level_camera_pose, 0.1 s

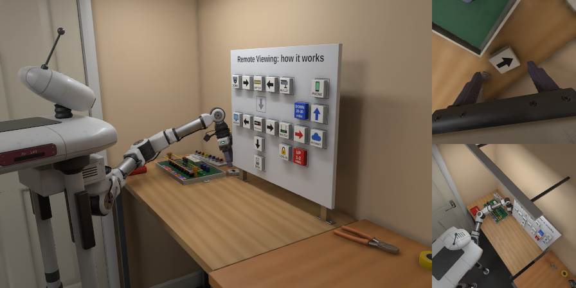R 55 464 1590, 26 97 -5, 17 1 99, 82. Base. Camera 523, -1 23 97, 100 3 0
R514616648526597495517501599082 B500500500

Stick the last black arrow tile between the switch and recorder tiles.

R515618648526597495517500598082
